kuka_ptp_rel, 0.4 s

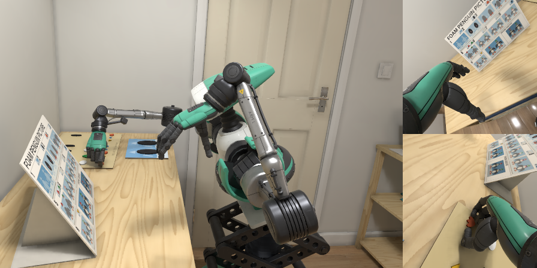R joints 110 52 -81 75 121 -82 -69, 620 -226 4, 0 0 -100, -2 100 0, 16, tips 17 25 106, 17 69 108, 7 43 74, -10 40 66, -22 39 59. L joints 158 90 -66 125 110 -115 40, 338 331 273, 1 0 -100, -100 1 -1, 96, tips 15 12 123, 21 -106 124, 4 -106 125, -13 -107 122, -28 -104 102. Torso joints 66. Base. Camera 428 1100 561, -15 -94 -29, -99 14 7

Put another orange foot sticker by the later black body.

R: PTP_REL {A1 -0.06, A2 0.08, A3 0.08, A4 0.01, A5 0.17, A6 -0.03, A7 -0.06}
R: GRIP(11.2)
R: SET_thumb({thumb_x 0.3, thumb_y 2.1, thumb_z -0.9})
R: SET_index({index_x 0.0, index_y -2.4, index_z -1.6})
R: SET_middle({middle_x 0.0, middle_y 0.0, middle_z -2.6})
R: SET_ring({ring_x 0.0, ring_y 0.5, ring_z -2.7})
R: SET_little({little_x 0.8, little_y -0.3, little_z -1.8})
L: PTP_REL {A1 0.04, A2 -0.03, A3 0.05, A4 0.00, A5 0.05, A6 -0.05, A7 0.04}
